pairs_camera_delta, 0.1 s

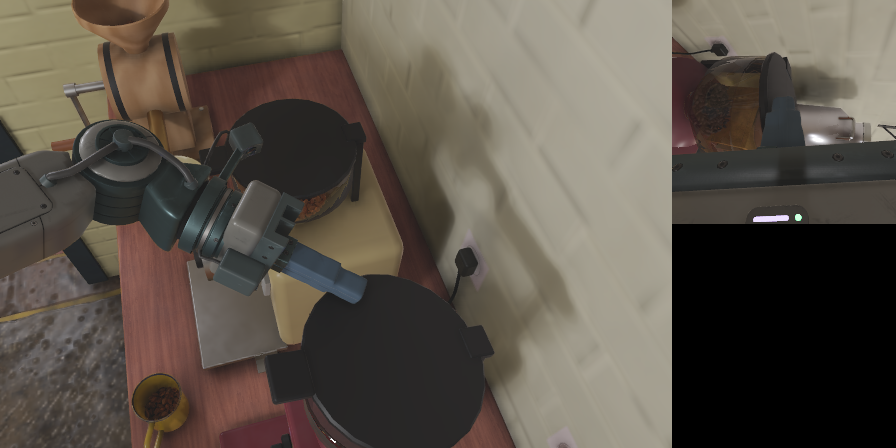R 13 57 495, 88 45 15, 35 -42 -83, 0. Camera 933, 2 -56 -83

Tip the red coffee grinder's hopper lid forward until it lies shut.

position x=-8 y=+14 z=+16 rotation rx=+0.0 ry=-0.6 rz=+1.0 grip=+1
